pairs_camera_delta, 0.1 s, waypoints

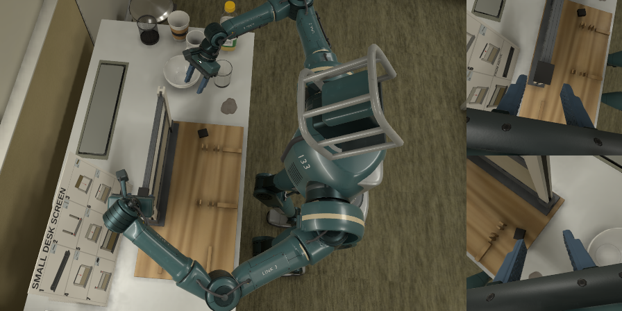R -140 -252 1470, -40 67 63, -70 -66 26, 54. L -262 119 1159, -1 -10 100, 100 7 2, 50. Base. Camera 1443, 4 -41 -91

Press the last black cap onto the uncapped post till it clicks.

R: position x=+28 y=+53 z=+25 rotation rx=+0.0 ry=+5.0 rz=+9.8 | L: position x=+0 y=+40 z=-17 rotation rx=+0.7 ry=-1.8 rz=-4.1 | base forward=+0 left=+0 turn_left=+0.0
